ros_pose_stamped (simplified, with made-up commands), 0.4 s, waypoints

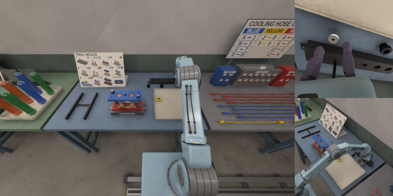R 724 -77 65, 1 0 -100, -51 86 0, 40. Base. Head 0 47. Camera 19 185 617, 68 0 -73, 0 -100 0
pose: {position: {x: 0.7241, y: -0.0767, z: 0.0651}, orientation: {x: -0.264, y: 0.964, z: 0.001, w: 0.006}}
gripper: {position: 0.0402}
base: {forward: 0.0000, left: 0.0000, turn_left: 0.000}
head: {pan: 0.000, tilt: 0.821}

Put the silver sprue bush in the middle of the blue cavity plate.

pose: {position: {x: 0.7281, y: -0.0822, z: 0.0302}, orientation: {x: -0.266, y: 0.964, z: -0.001, w: 0.000}}
gripper: {position: 0.0272}
head: {pan: -0.002, tilt: 0.821}
